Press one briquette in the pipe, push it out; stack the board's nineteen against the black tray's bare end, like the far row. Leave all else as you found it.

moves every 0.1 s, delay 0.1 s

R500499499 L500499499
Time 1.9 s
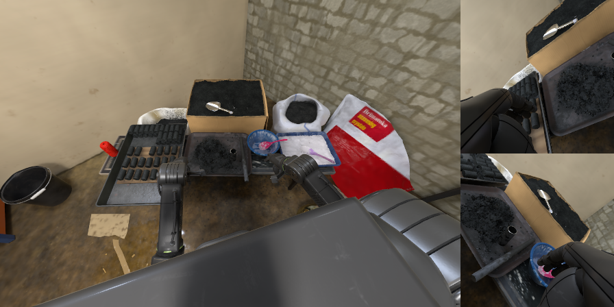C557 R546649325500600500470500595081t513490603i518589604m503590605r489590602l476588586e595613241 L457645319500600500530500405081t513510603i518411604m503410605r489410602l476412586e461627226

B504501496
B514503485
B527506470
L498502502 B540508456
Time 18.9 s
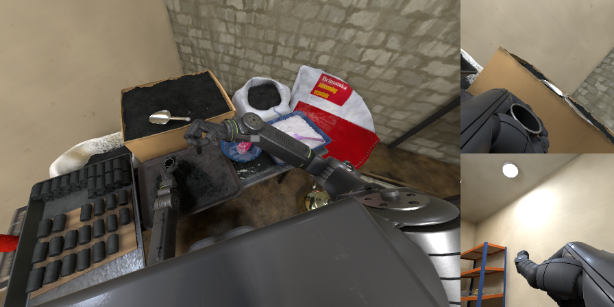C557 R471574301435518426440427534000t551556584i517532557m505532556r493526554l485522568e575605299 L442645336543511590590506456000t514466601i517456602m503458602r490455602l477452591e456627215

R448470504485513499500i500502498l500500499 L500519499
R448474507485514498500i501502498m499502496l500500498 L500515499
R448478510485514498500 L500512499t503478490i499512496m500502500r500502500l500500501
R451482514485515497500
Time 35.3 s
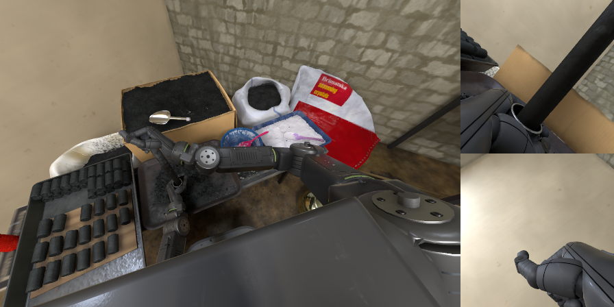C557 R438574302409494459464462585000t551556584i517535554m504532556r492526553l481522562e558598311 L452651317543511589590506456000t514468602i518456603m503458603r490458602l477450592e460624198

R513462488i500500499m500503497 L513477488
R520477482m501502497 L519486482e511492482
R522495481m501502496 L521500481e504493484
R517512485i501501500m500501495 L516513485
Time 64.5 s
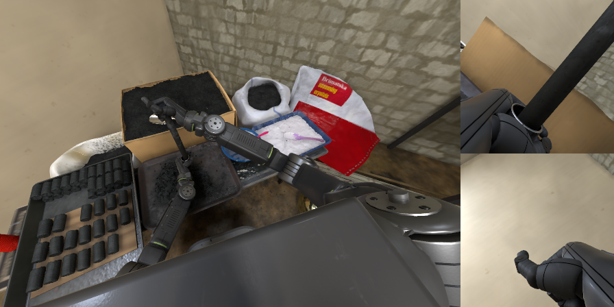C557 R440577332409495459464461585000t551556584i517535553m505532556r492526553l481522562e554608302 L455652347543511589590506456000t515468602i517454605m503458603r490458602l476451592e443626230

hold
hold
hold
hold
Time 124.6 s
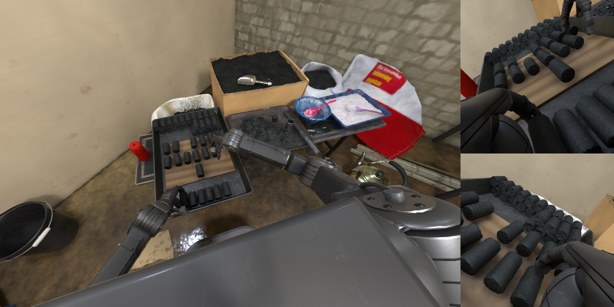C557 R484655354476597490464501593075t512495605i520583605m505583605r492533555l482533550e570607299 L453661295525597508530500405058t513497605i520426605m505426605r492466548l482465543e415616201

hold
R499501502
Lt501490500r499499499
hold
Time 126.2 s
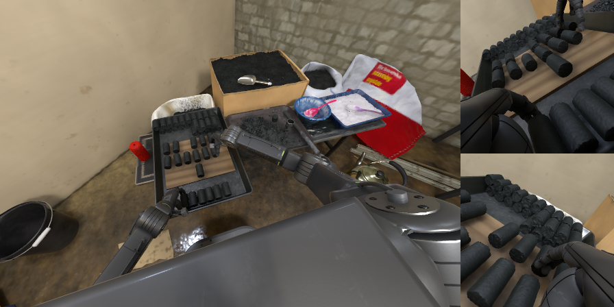C557 R482658359476597491464500593068t513498605i520579605m505580605r492533555l482533550e565607301 L453663295525597508530500405059t513497604i520426605m505426605r491465547l482465543e416617201

R500510500t500509500i500495500m500495500 Lt500501500i500498500m500498500
R500504499t500501500i499500500m500500499 L500498499t500502500i500497500m500497500
R501500498t500506500i499498500m500498499r500501499l500500499 L500497499t500503500i500497500m500497500
R504492496t500509500i499496500m500496500r500500497l500500498 L500491500t500506500i500493500m500493500r500500502l500501503
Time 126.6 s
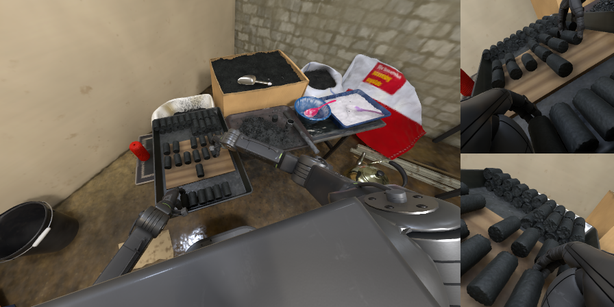C557 R482661359476597491465500594059t513502605i520574605m505574605r492533555l482533550e564608301 L453663295525597508530500405062t513499604i520424605m505424605r491465547l482465543e416617201

R508483491i500495500l501500498 L501485501t500504500r500501503l500501502
R517480477501501500500t500509500i500494500m500494500r500500498l501500498 L503477506t500503500r500501506l501502504
R526482462501502499500r500500498l501500498 L506474512l500501502
R531489450r500500498l500500498e543501477 L511479524l501502503
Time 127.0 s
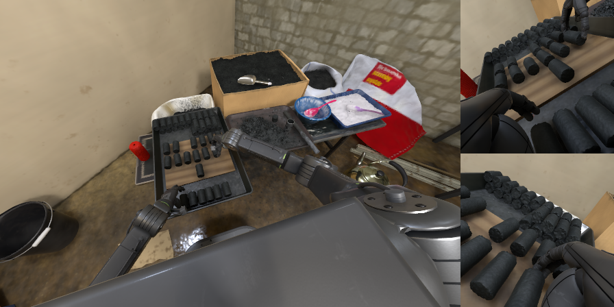C557 R485657356476597491466500594058t513503605i520574605m506574605r492534553l483533548e569607299 L453659295525597508530500405074t513504604i520417605m505418605r491466550l482466545e415616201

R531494445500501498500t500510500r500500498l500500498e542499475 L514487534r500500502l501501502
R528498442500501498500e538499473 L516495541r500500502l501501502
R526500441500501498500r500500498l500500498 L517498542
R523503439500502498500 L517499542r500500501l500500501
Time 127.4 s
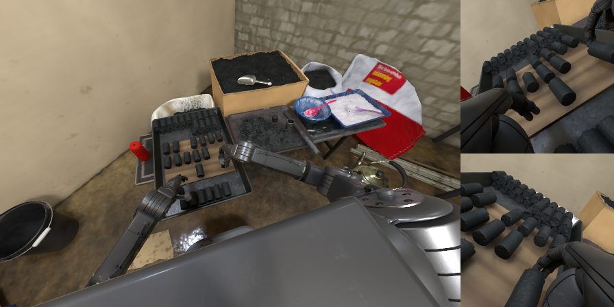C557 R495654338478597493468499595058t512503604i520574605m506574605r492534550l482533546e583608291 L457653306524597507530500405075t513504604i520417605m505417605r491466554l482468548e419620213

R520506440 L516500542
R516512446r499501499l500501499 L515501541
R513517456 L513503539l500499501
R508520472499500499500 L508505531
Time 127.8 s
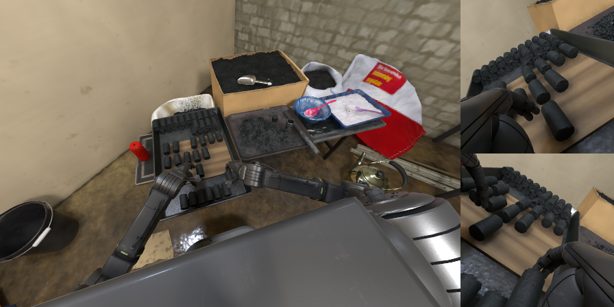C557 R503656318479598494470499595058t512503604i520574605m506574605r492534549l482533544e593609279 L462654321524597507530499405075t513504604i520417605m505417605r491466555l482468549e426623227

R504519486e501503492 L504507523
R501513496t501510500r500501499l500501499e498502498 L501506512
Re499501500
hold
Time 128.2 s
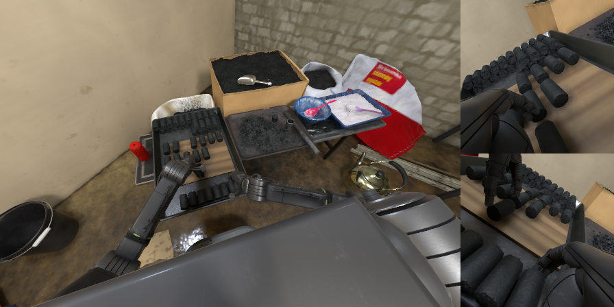C557 R505662311480598493470500595058t512503604i520574605m506574605r491535548l482534543e595610274 L464656330525597507530500405075t513504604i520417605m505417605r491466555l482467550e430623236

R500500499 L500500499
hold
hold
hold
R500500499t500505500i500497500m500498500 L500509499t500494500i500505500m500506500
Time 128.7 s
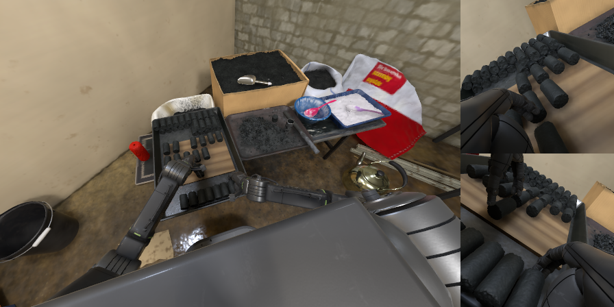C557 R505663311480598493470500595058t513503604i520574605m506574605r492535547l482535543e594610274 L465656330525597508530500405075t513504604i520417605m505417605r491466555l482467550e430623236

Rt500501500i500500501m500499500 L500517499500499500500t500489500i500511500m500511500e500500499
Rt500499500i500501500m500501500 L501517499t500489500i500511500m500512500
Rt500499500i500502500m500502500 Lt500498500i500501500m500501500
R499499500t500498500i500502499m500503500 Lt500495501i500500501m500501500r500500499l500500498
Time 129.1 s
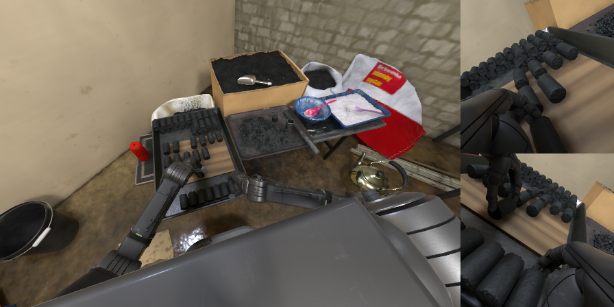C557 R505663311480598493470500595061t513501604i520575605m506575605r492535547l482535543e594610274 L465661330525597508531500405059t513497604i520426605m506426605r491466555l482467550e430623235

R499496500t500497500i500503500m500503500 L499500499t500492501i500501501m500502500r500500497l501500498
R500487500t500493500i500508500m500507500r500499503l500500502 L495491498l501500498
R498479501l500499503 L489483494t500492500i500504500m500505500r500500498l501500498
R490474512500499501500i500504500r500498504l500498505 L477478485r500500498
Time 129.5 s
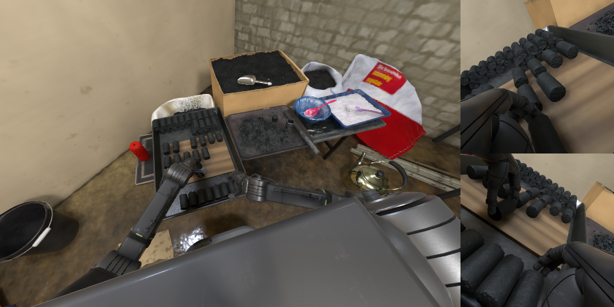C557 R505662311480598493470500595068t513499604i520579605m506579605r492535548l482535543e594609274 L464661330524597508531500405059t513496605i520424606m506424605r491466553l482467548e430623235

R479476525t500499500r500500505 L466479474r500500498l500500498
R469483538500498502500t500501500r500500504l500500502e472504530 L459484464500500501500r500500498l500500498
R464491544500498502500l501500501e465505532 L458489458
R463496546500498502500r500500502l501500501e462504531 L461493453499501502500r500500498l500499498
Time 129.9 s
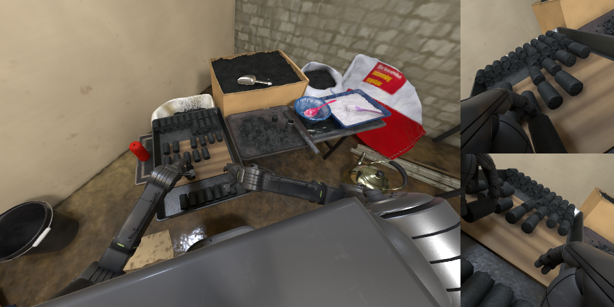C557 R499654318479597493469500595076t512495604i520584605m506583605r492534554l481533548e590610281 L454654323524597508531500405058t513496605i520425606m506425605r492466551l482467546e421621227

R463498547500498502500e459503529 L467497450499501502500
R463499547l500500501e458501528 L480502446499501503500
R463500548500499502500l500500501 L494508445r500499499l500499499
R464501547 L504516453499500502500
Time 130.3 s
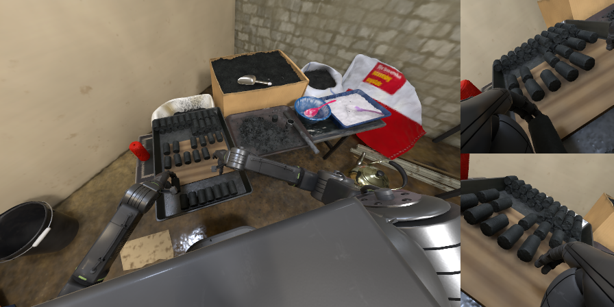C557 R486653335477597491466500594075t513495604i520584605m506583605r492534555l482533549e576611291 L443652306522597507530500405058t513496605i520425606m506425605r492466549l482466544e411615210

R466503546500499502500 L507524466
R473506540 L505526481
R481507531 L503523491r500499499l500500499
R490506519 L501514497
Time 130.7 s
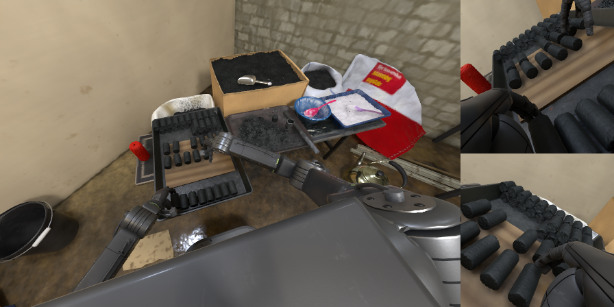C557 R473655352476596490465501594075t513495604i520584605m506583605r492534556l482533550e558609300 L444661292520598506530500405058t513496605i520425606m506425605r492465548l482465543e412613198

hold
hold
hold
hold
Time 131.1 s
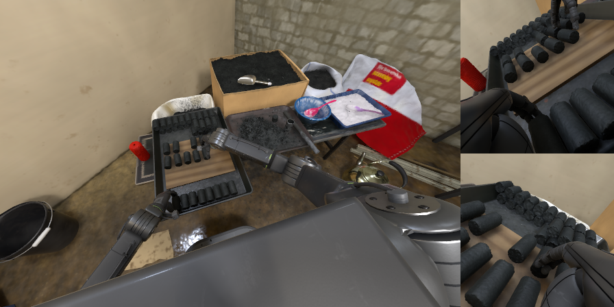C557 R471656355475596491465500594075t513495604i520584605m506583605r492534556l482533550e556608301 L445663292520598506530500405058t513496605i520425606m506425605r492464547l481465543e412613197

Re497503497
Re492510488
Re486517479
Re482520474
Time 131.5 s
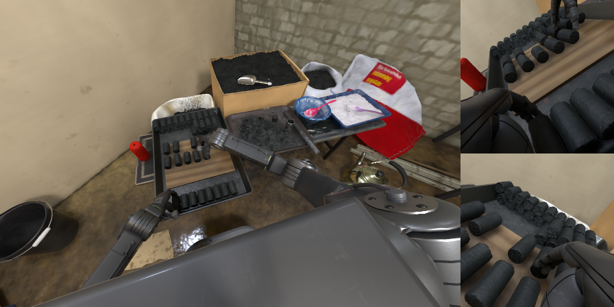C557 R471656355475596491465500594075t513495604i520584605m506583605r492534556l482533550e556610300 L444663292520598506530500405058t513496605i520425606m506425605r492464547l481465543e412614197

Rt500502500i500499500m500499500e479519473 Lt501493500i499503500r500499500
R501507499t500507500i500493500m500493500 Lt500497500i500501500m500502500
R501516499500501499500t500512500i500488500m500488500e493506491 L500500500t500501500i500499500m500499500r500501500
R501518500t500511500i500489500m500489500e499501499 Lr500501500
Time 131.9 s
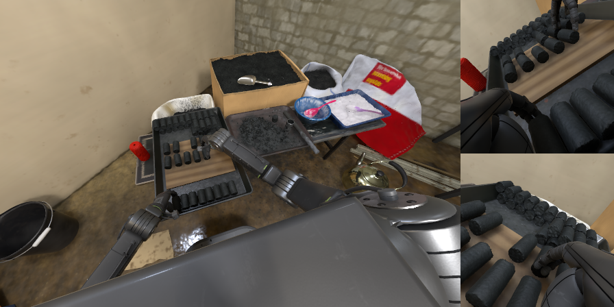C557 R471657355475596490465500594066t513500605i520579605m506578605r492534556l482533550e550616291 L445663292520598506530500405059t513497605i520425606m506425605r492464547l481465543e412614198

R500512500501501500500t500504500i500499500m500499500r500500499e500499501 Lt500501500i500498500m500498500
Rt500509501i499499501m499498500r500500498l500500498 L501498499t500502500i500497500m500497500
R501501499r500500497l501500498 Lt500504500i500496500m500496500
R505494499t500511500i499496500m500495500 L501492499t500505500i500496500m500494500r500500503l500501503
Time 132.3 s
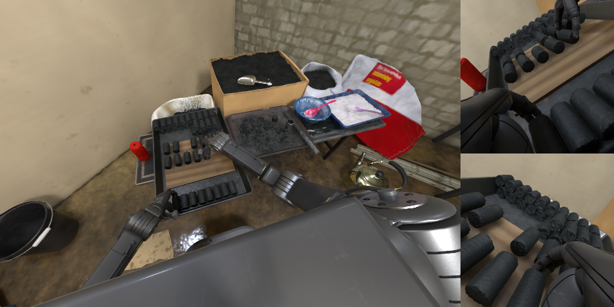C557 R471661356475597491466500594059t513504605i520575606m505575605r492534554l482533548e549616291 L445663292520598506530500405066t513500605i520421606m506421606r492465547l481465543e412614198

R511487499500500499500i500495500r500500498l501500498 L500485500t500504500i500497500r500501503
R524482494501501497500r500500498 L498477507500501502500t500505500i500498500r500501506l501501505
R538482486502501493500t500509500r500500498l500500498 L494474516499501504500t500502500
R548487477503501490500r500500498l500500498 L490478528498501505500r500500504l500500502
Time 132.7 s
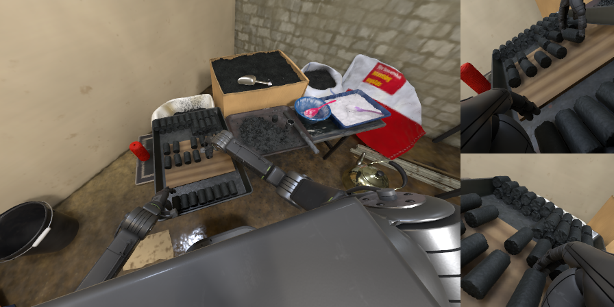C557 R478657354479597493467500594058t513505605i520575606m506575606r492533551l483533546e556617289 L444657294518598506529500404075t513505605i520418606m506417606r492466553l482467548e411613200

R552491472504501488500 L487486538498501506500l500500501
R551495466504501487500r500500498l500501498 L484493544499502506500l500500501e497505545
R548497462504501487500 L483497547499502506500l500500501e498503546
R543499456504501486500 L482498547499501505500l500500501e499502546
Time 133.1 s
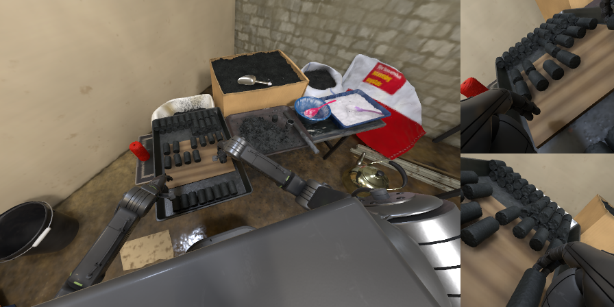C557 R496654343493600498468499595058t513504605i520575606m506575606r492533549l482534544e571618282 L438653308512599503528500404075t513504605i520418606m506417606r492466555l482466549e409615215

R538500452504501485500r500501499l500501499 L483499547499501505500l500501501e502501545
R528502447504501485500e512512454 L483499547499501504500
R521505444504501485500e486523422 L483500546499501504500
R517510447503501487500e474523410 L484501544500501504500
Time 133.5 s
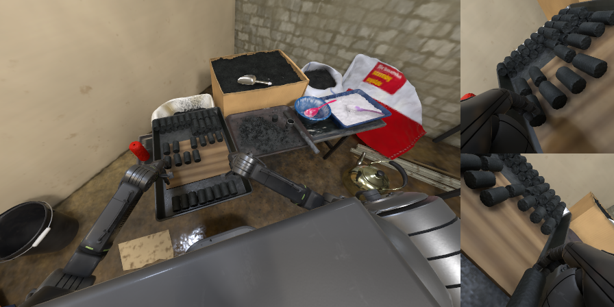C557 R507654328508600503468499595058t513504605i520575606m506575606r492534548l482535543e579619274 L432653323507600501526499404075t513504605i520418606m506417606r492466555l482467550e410615226

R515516454503502489500r500501499e476514417 L484503543500501503500
R511519468e482505439 L486505538
R506520482e484502459 L489507531500500502500
R502516493e487501476 L494506520501500501500
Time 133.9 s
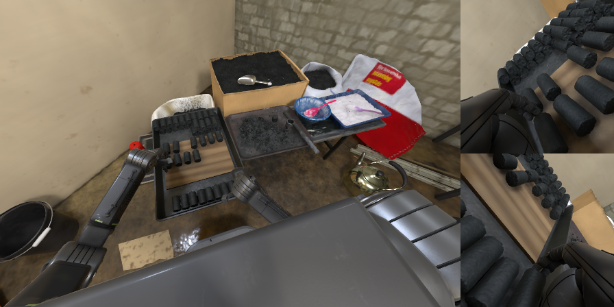C557 R512661314519598506470500595058t513504605i520575606m506575606r492535547l482535543e570625242 L426655339504600500525499403075t513504605i520418606m506417606r492466555l482467550e412613243

R501509498500500499500r499501499 L497504509
hold
hold
hold
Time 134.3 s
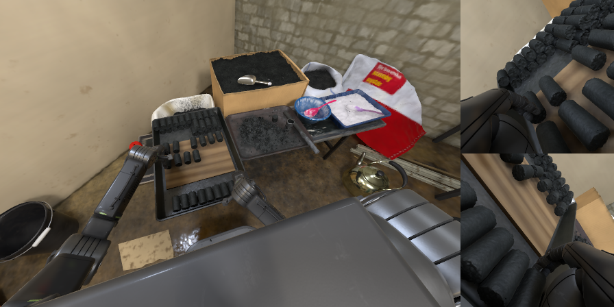C557 R512663313520598506470500595058t513504605i520575606m506575606r491536547l482535543e568625240 L425656341503600501525500403075t513504605i520418606m506417606r492466555l482467550e413612245

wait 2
R500500499t500507500i500497500m500496500 L500509499t500498500i500501500m500503500
R500501499t500502500i500499500m500499500 L500517499500501501500t500493500i500507500m500508500
Rt500499500i500501500m500501500 L500517499t500490500i500510500m500511500
R500499500t500499500i500501500m500501500 L500509500t500491499i500509499m500510499
